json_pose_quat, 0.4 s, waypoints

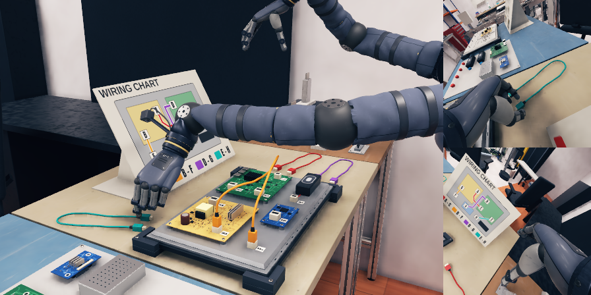R 606 -164 340, 0 0 -100, 100 0 0, 96, tips 15 -12 123, 21 106 124, 4 106 125, -13 107 122, -28 104 102. L 767 345 27, 26 -4 -97, -14 -99 0, 14, tips 15 -27 124, 15 -67 126, 6 -43 74, -10 -40 66, -22 -39 60. Camera 383 1068 425, 26 -91 -31, -96 -28 0
{"right": {"position": [0.606, -0.164, 0.340], "rotation": [0.000, -0.707, -0.707, 0.000], "gripper": 0.096, "thumb": [0.015, -0.012, 0.123], "index": [0.021, 0.106, 0.124], "middle": [0.004, 0.106, 0.125], "ring": [-0.013, 0.107, 0.122], "little": [-0.028, 0.104, 0.102]}, "left": {"position": [0.767, 0.345, 0.027], "rotation": [0.011, 0.989, -0.072, 0.130], "gripper": 0.014, "thumb": [0.015, -0.027, 0.124], "index": [0.015, -0.067, 0.126], "middle": [0.006, -0.043, 0.074], "ring": [-0.010, -0.040, 0.066], "little": [-0.022, -0.039, 0.060]}}

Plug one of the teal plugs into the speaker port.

{"right": {"position": [0.606, -0.165, 0.340]}, "left": {"position": [0.768, 0.347, 0.013], "rotation": [0.006, 0.989, -0.073, 0.131], "index": [0.015, -0.067, 0.125], "middle": [0.006, -0.043, 0.075]}}
